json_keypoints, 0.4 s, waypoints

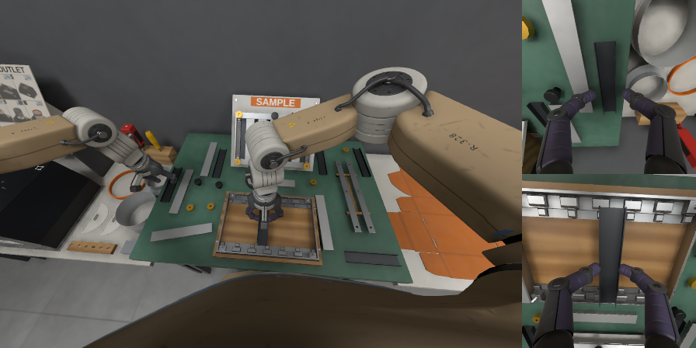R 301 -48 64, -5 1 -100, 21 98 -1, 25, tips 0 -20 145, 0 22 146. L 503 301 52, 21 -4 -98, 19 98 0, 39, tips 0 28 146, 0 -27 146. Base. Camera 91 -8 601, 58 -8 -81, -14 -99 0
{"right": {"points": [307.3, -48.2, 183.4, 296.3, -69.7, 63.7, 305.6, -25.5, 63.4], "thumb": [0.0, -20.2, 145.3], "index": [0.0, 21.6, 146.1]}, "left": {"points": [478.0, 305.8, 169.6, 508.1, 330.0, 52.3, 497.1, 272.5, 52.2], "thumb": [0.0, 28.0, 145.8], "index": [0.0, -27.2, 146.5]}, "base": [0.0, 0.0, 0.000]}

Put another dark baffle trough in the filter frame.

{"right": {"points": [305.6, -36.9, 180.1, 296.6, -50.7, 60.2, 302.9, -20.7, 60.2], "thumb": [0.0, 5.1, 133.0], "index": [0.0, -16.2, 126.4]}, "left": {"points": [477.9, 304.5, 169.2, 508.0, 329.0, 52.0, 497.0, 271.6, 51.8], "thumb": [0.0, 27.6, 145.9], "index": [0.0, -27.3, 146.4]}, "base": [0.2, 0.0, 0.000]}
